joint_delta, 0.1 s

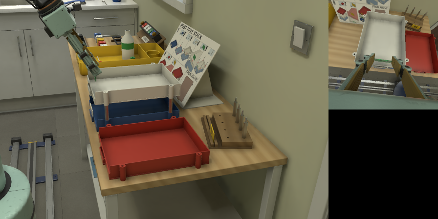R joints 22 15 132 124 -34 116, 499 -359 217, 0 -51 -86, -100 -1 0, 69. Torso joints 33. Base. Camera -781 -263 668, 86 -25 -44, -27 -96 2

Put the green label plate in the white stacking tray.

R486511510495518520494 B500500500
